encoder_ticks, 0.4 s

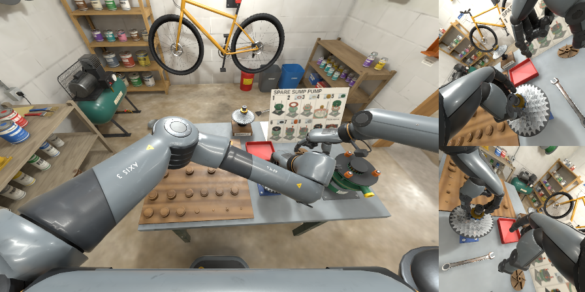R joints 58 100 -77 112 123 -36 -46, 504 -358 207, 0 -1 -100, 61 80 -1, 50, tips 16 1 124, 28 91 125, 6 44 75, -13 40 66. L joints 85 -5 -94 82 48 -91 124, 444 -239 174, 1 0 -100, -97 -22 -1, 35, tips 17 -18 124, 25 -69 125, 6 -70 124, -13 -40 67. Torso joints 797. Base. Head 0 50. Camera 127 0 707, 64 0 -77, 0 -100 0
2711,3186,1166,3324,3450,1639,1520,50,16,1,124,28,91,125,6,44,75,-13,40,66,3011,1994,979,2985,2599,1018,3456,35,17,-18,124,25,-69,125,6,-70,124,-13,-40,67,797,0,0,2048,2047,2622

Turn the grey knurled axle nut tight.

2711,3187,1166,3325,3451,1639,1520,50,17,2,124,28,91,125,6,44,75,-13,40,66,3012,1995,979,2986,2598,1019,3456,21,16,-25,124,25,-61,125,6,-62,124,-13,-40,67,797,0,0,2048,2046,2622
